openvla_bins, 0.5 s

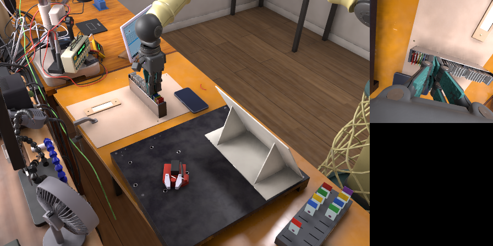R -111 -125 1224, 1 74 67, -58 -54 61, 0. Base. Camera 824, -1 -74 -67

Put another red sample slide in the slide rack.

128 128 128 128 128 128 27 128 128 128
